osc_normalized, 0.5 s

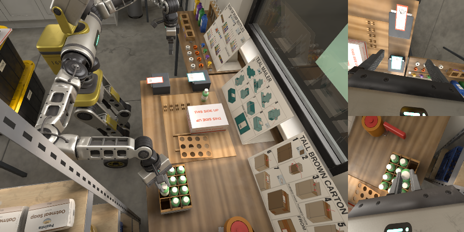R 390 -620 191, 30 -40 -87, -79 -61 1, 21. L 455 96 294, 0 0 -100, 0 100 0, 110. Base. Camera 388 -794 948, 7 54 -84, 100 -7 4

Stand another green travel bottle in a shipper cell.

[-0.004, -0.002, -0.036, 0.000, 0.000, 0.000, 0.73, 0.000, 0.000, 0.000, 0.000, 0.000, 0.000, -1.00, 0.000, 0.000, 0.000]
